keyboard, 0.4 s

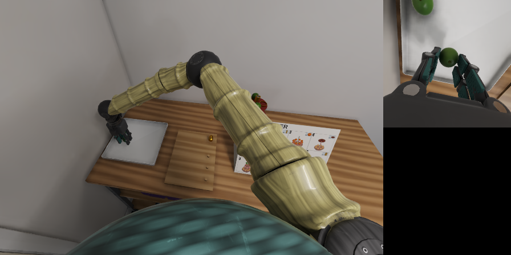R -378 740 542, 0 100 1, 98 0 -18, 38. Base. Head -13 50. Camera 823, 0 76 65, 100 0 0

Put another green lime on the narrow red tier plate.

> d86 r37 w22 e11 x4
